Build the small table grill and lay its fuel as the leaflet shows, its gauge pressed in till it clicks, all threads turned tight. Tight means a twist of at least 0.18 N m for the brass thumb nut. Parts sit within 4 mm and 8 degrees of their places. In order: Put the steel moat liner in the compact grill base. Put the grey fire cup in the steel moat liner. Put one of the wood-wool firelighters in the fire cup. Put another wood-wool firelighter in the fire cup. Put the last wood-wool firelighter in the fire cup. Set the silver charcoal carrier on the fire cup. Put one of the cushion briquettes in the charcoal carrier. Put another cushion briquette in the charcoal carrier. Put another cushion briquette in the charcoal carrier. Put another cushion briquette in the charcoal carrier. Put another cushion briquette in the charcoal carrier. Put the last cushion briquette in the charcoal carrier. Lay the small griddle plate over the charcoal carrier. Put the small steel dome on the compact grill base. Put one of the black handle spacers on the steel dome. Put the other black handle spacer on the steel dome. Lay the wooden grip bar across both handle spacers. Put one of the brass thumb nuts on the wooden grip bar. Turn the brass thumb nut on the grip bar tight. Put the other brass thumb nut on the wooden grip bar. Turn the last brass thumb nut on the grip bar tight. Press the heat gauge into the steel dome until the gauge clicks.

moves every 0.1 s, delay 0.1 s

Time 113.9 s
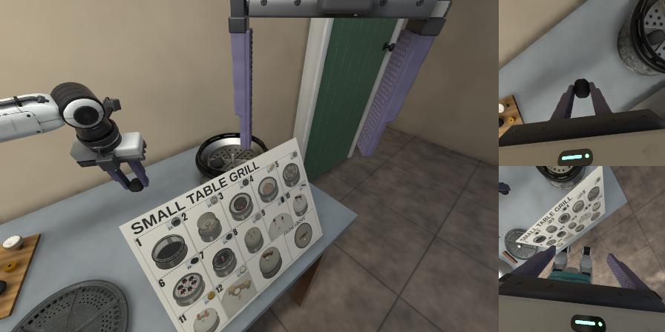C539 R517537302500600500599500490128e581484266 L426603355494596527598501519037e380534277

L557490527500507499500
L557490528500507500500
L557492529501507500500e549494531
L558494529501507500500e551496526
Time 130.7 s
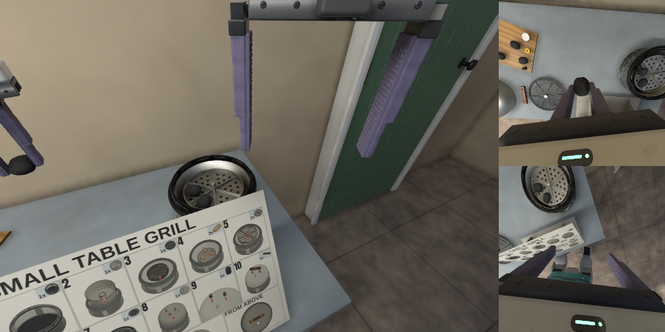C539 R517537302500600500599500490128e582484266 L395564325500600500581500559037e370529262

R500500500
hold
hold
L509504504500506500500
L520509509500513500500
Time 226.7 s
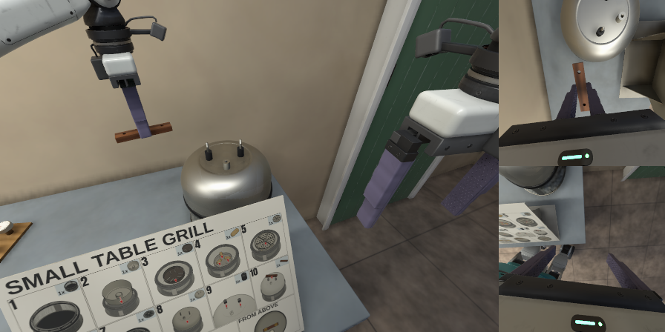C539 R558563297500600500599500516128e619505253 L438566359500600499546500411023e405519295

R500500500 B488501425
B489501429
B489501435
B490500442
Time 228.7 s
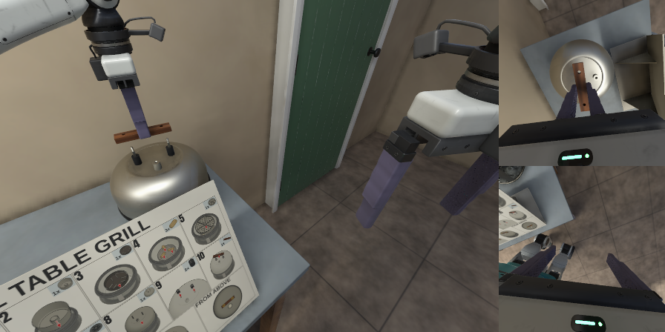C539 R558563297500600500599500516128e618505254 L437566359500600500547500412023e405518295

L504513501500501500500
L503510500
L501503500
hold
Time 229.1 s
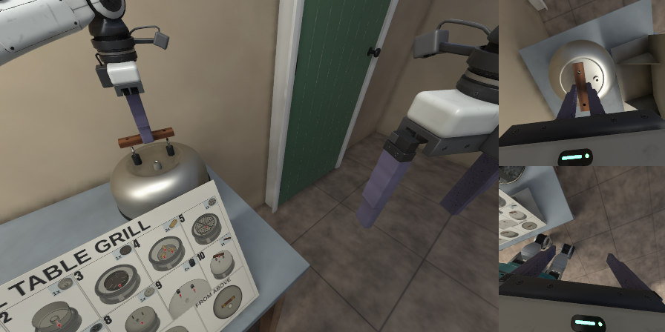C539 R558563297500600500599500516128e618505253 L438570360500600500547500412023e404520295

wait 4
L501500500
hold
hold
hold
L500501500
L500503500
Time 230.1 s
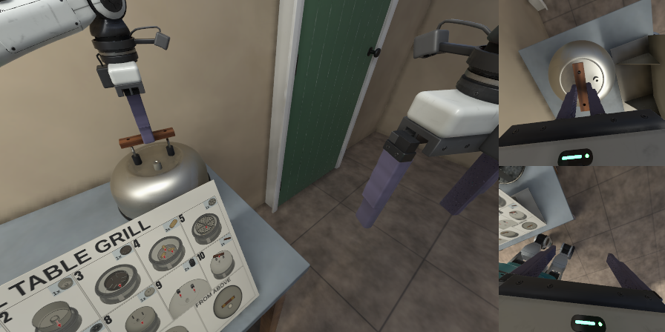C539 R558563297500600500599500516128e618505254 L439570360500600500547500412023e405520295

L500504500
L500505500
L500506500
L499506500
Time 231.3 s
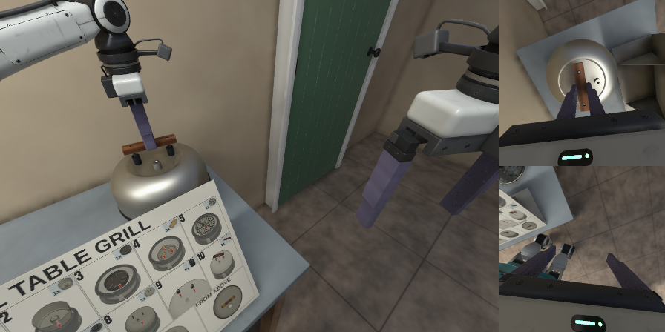C539 R558563297500600500599500516128e618505254 L439576360500600500547500411023e403523295

L500506500500500500511
hold
hold
hold
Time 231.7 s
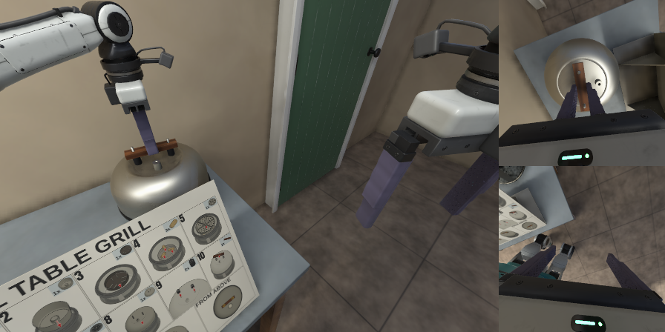C539 R558563297500600500599500516128e618505254 L439578360500600500547500411029e403524295

hold
hold
L500489500
L499478499
L491470493
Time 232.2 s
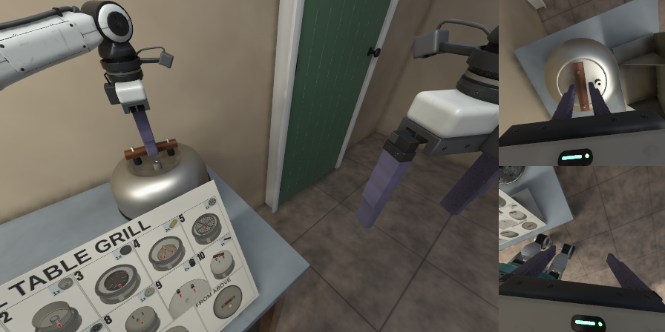C539 R558563297500600500599500516128e619505254 L439577360500600500547500411034e403524295

L480469487500499500503e486486487
L467482480e473493480
L458500474500498500500e462504473
L453515470e458512469
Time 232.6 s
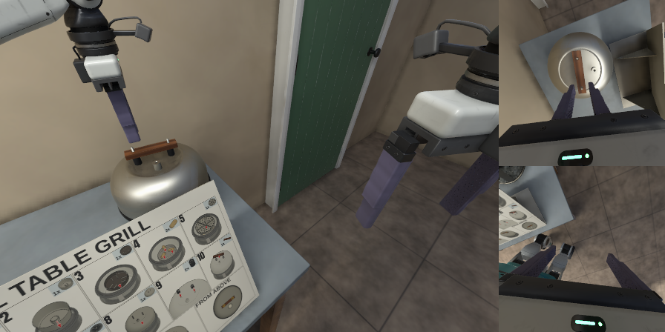C539 R558563297500600500599500516128e618505254 L430566355500600500547500412034e397519290

L451521469499498500500
L451523469499498500500
L451524469500498500500
L451524469500498500500
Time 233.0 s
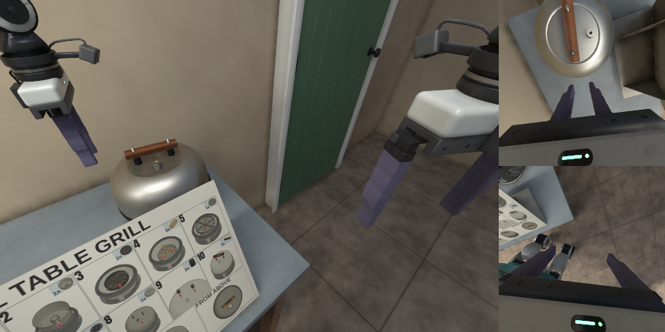C539 R558563297500600500599500516128e619505254 L410574341500600500550500413037e379526275

L451524468499498500500
L451524469499498500500
L451524469499498500500
L450523469500498500500
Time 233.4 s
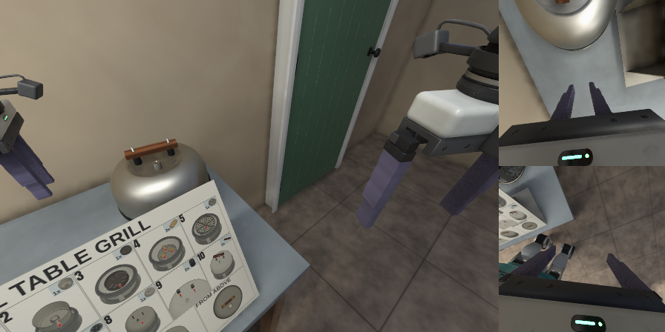C539 R558563297500600500599500516128e619505254 L388584328500600500553500415037e368534257

L450524468500498501500
L451524469500498501500
L451524469499498500500
L451524469499498500500e499509470
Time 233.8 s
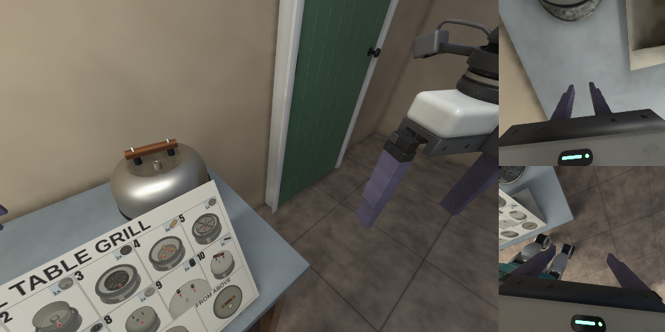C539 R558563297500600500599500516128e619505254 L366595314500600501555500417037e363540240

L450524469500498501500e500511472
L451523469500498501500
L451523469500498500500
L450524469500497500500
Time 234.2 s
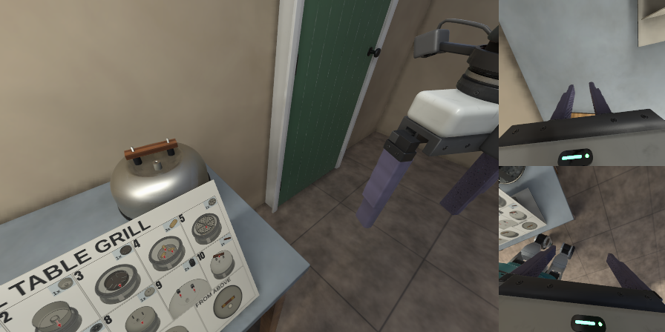C539 R558563297500600500599500516128e619505254 L345605300500600500557500418037e362543227

L450524469
L451524469500498501500
L451524469500498501500
L454522471500498501500
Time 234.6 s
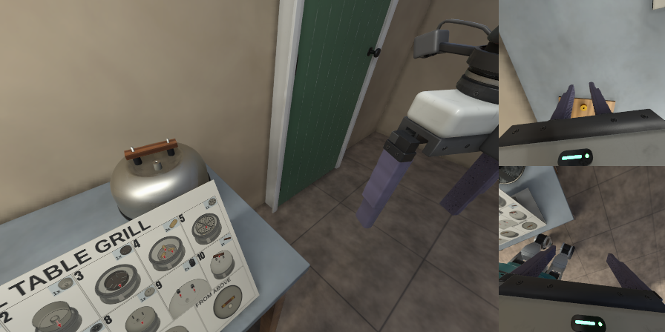C539 R558563297500600500599500516128e619505254 L323616286501600500560499420037e363544223

L458520474500498501500
L468515481
L478510488
L489504495
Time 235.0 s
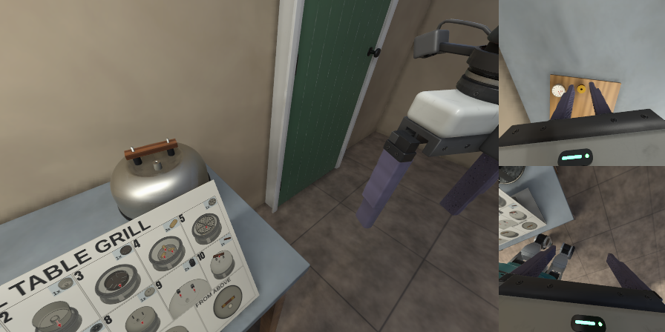C539 R558563297500600500599500516128e619505254 L306624275501600500562499422037e362543228

L497501499
L500500500500499501500
hold
L500500501
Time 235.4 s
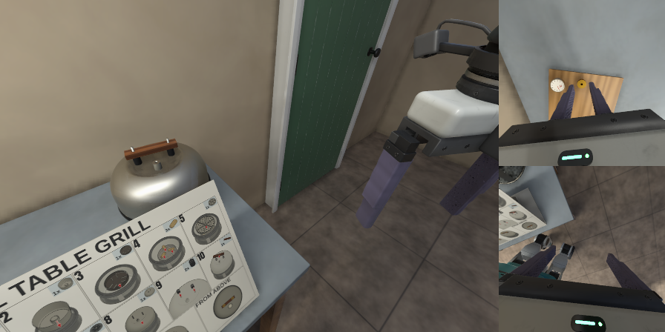C539 R558563297500600500599500516128e618505254 L303626274500600500563500422037e362543230

L500501501
L500508501
L500515501
L500521501
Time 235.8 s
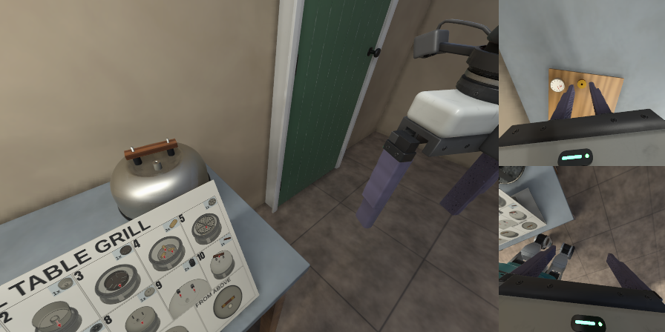C539 R558563297500600500599500516128e618505254 L303627274500600500563500422037e362543231

L500522500
L500515500
L499507500
hold
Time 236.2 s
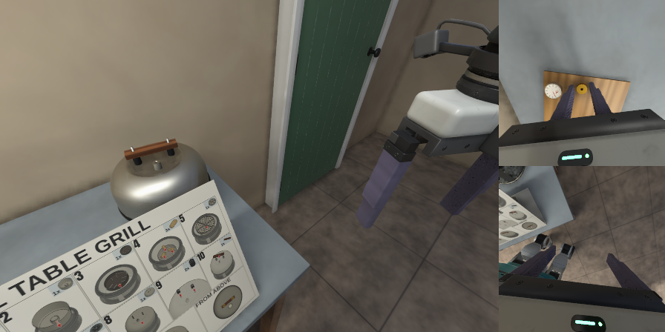C539 R558563297500600500599500516128e619505254 L303635274500600500563500422037e363543235

hold
hold
L501500500500500500480
hold
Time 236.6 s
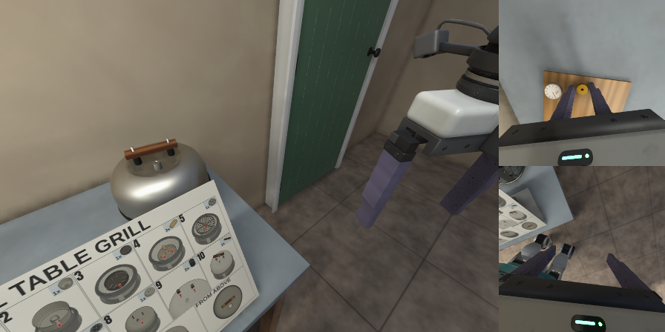C539 R558563297500600500599500516128e618505254 L303636274500600500563500422037e363543236

L500500500
hold
hold
hold
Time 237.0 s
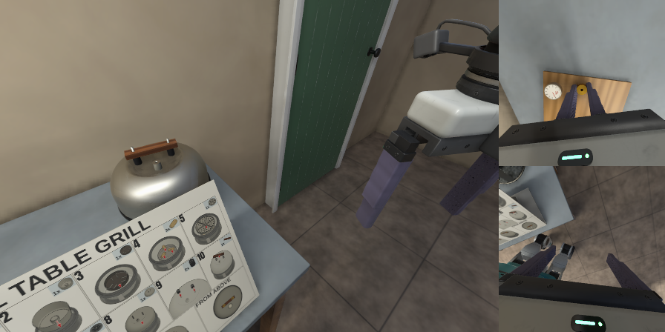C539 R558563297500600500599500516128e618505254 L303636274500600500563500422024e363543236

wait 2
L502490501500500500490
L506479503500497500500
L519473511500489499500
L532471520500480500500
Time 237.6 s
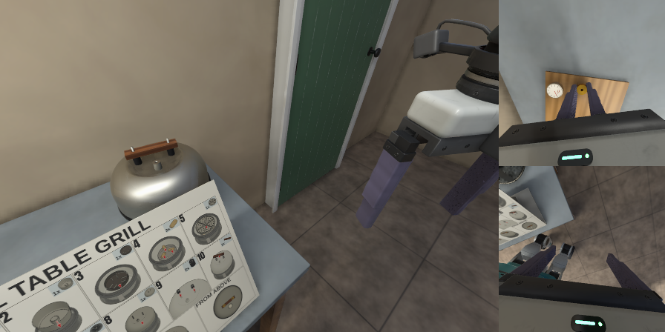C539 R558563297500600500599500516128e619505254 L304631275500600500564500423023e362543232

L543471527499473500500
L549472530500468500500
L553473532500467499500
L553474532500467498500
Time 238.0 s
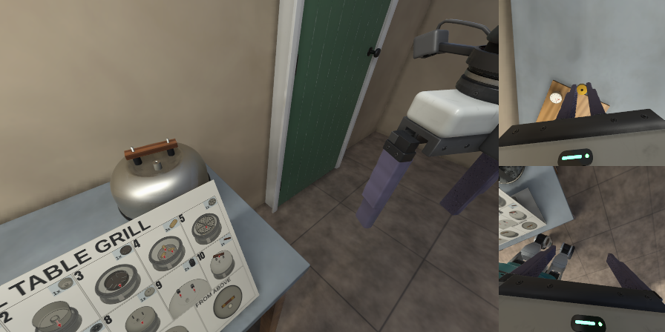C539 R558563297500600500599500516128e618505254 L321619285499600500588501452023e363543223

L554474533500467498500
L554474534500467499500
L553474533500467499500
L553474533500467498500
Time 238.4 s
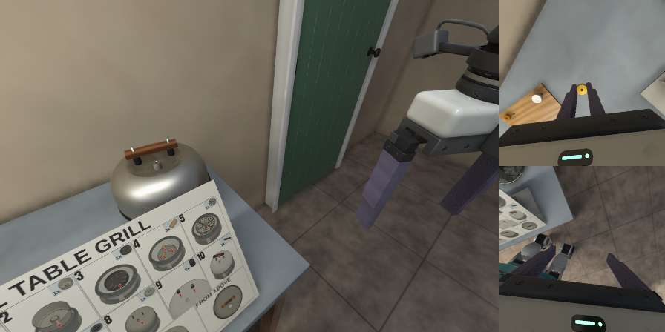C539 R558563297500600500599500516128e618505254 L343607299499600500600501500023e362542226

L553474533500467498500
L553474533500467499500
L553474532500467500500
L553474532500467499500
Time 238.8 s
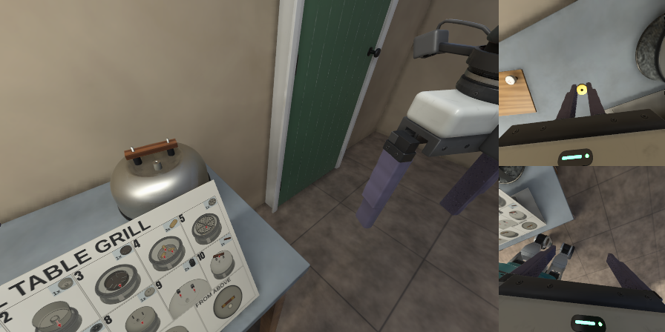C539 R558563297500600500599500516128e618505254 L366595314499600500588500547023e363539239

L552473532500467499500e512487542
L551473532500467499500e516483544
L552474533500467500500
L552474532501466500500
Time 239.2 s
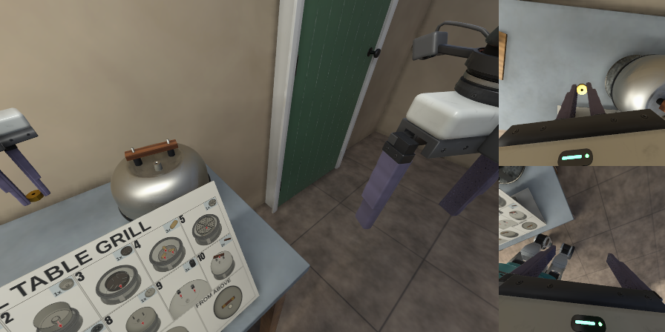C539 R558564297500600500599500516128e619505254 L389584328500600500556500583023e368534258

L552473533501466500500
L551473532501467499500
L552475532501467499500
L552478532501467500500e542480538
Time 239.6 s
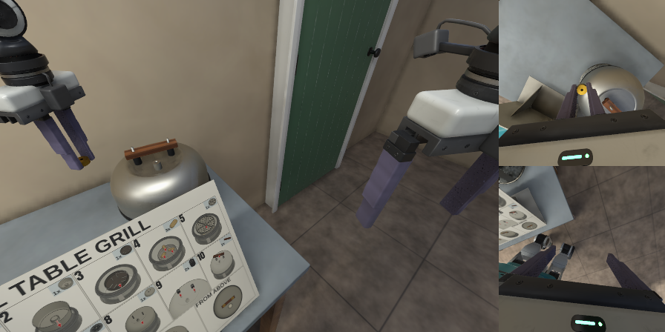C539 R558563297500600500599500516128e618505254 L412572342500600500509500600023e381527277

L553482533500467500500e547480535
L553487534501467500500e551484532
L549496531501469500500
L542504527501473500500
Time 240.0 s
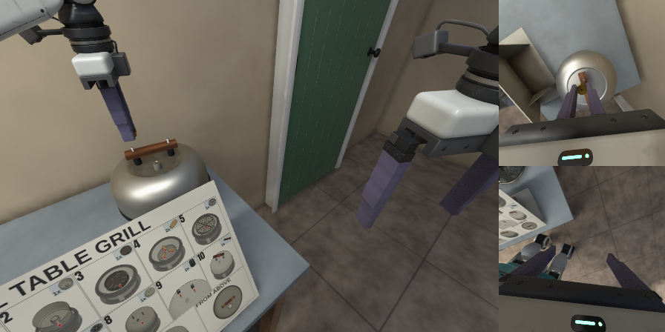C539 R558563297500600500599500516128e618505254 L432565354500600499466501594023e401519293

L528513518501482500500
L514519510501490500500
L504514504
L501505501
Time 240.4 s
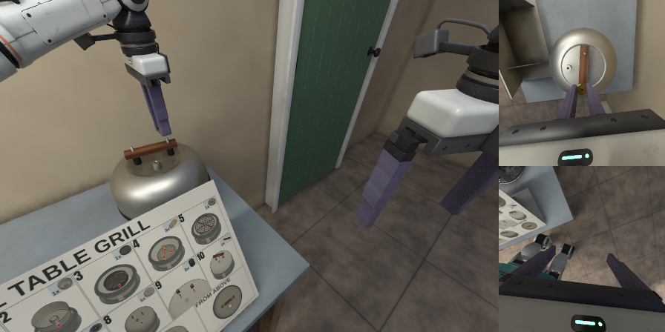C539 R558563297500600500599500516128e618505254 L448569364500600500436500576023e414520300

hold
hold
L499501500
L499503500
L499505500
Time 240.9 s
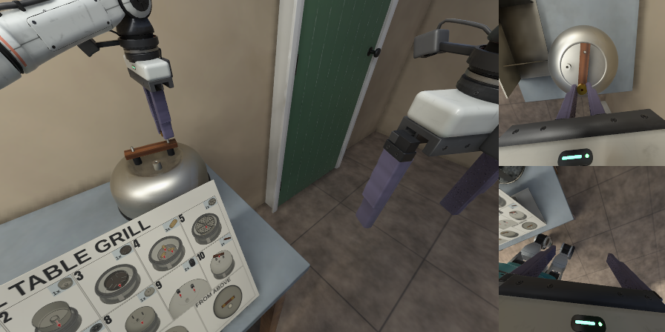C539 R558563297500600500599500516128e618505254 L448570364500600500435500576023e414521300

L500505500
L500505500
L500505500
L500505500
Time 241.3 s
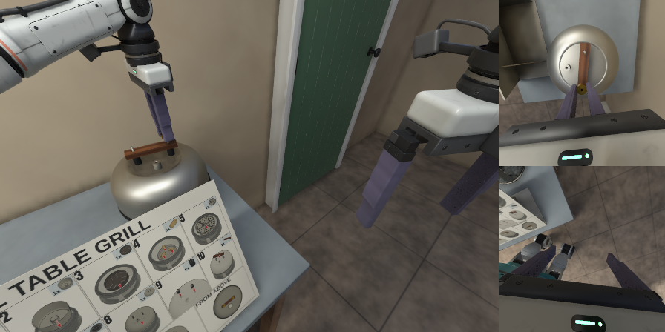C539 R558563297500600500599500516128e618505254 L448572364500600500435500576023e414522300

L500505500
hold
L500501500
hold
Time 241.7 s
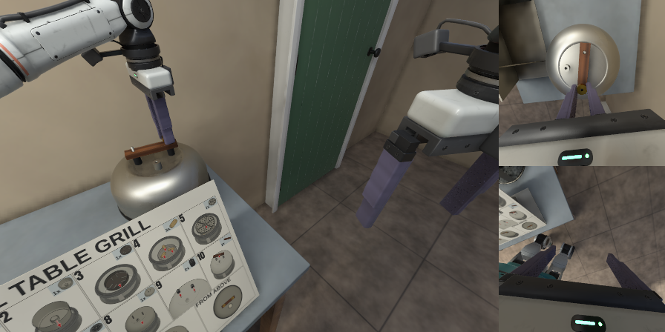C539 R558563297500600500599500516128e618505254 L448574364500600500435500576023e413523300

hold
L500501500500523500500
L500501500500546500500e499499499
L500501500500554500500
L500501500500555500500
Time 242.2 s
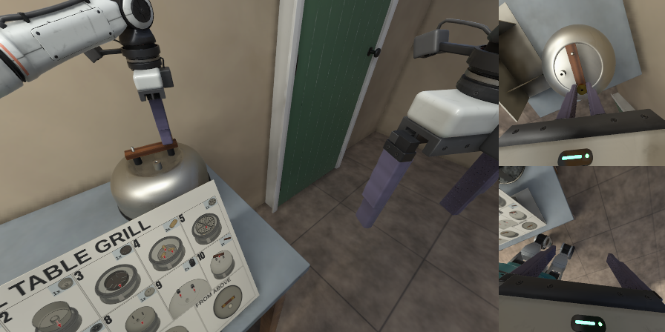C539 R558563297500600500599500516128e618505254 L448574364500600500473500596023e413523300

L500501500500555500500
L500501499500555500500e499500500
L500501499500554500500
L500501499500555500500
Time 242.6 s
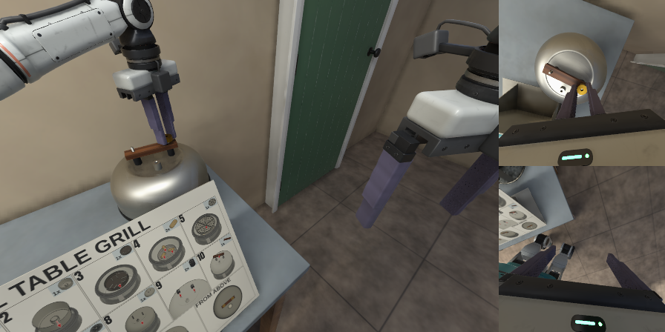C539 R558563297500600500599500516128e618505254 L448574364500600500552500585023e413523300

L500501500500555500500
L500501499500555500500e499501500
L499501499500555500500
L499501500500555500500
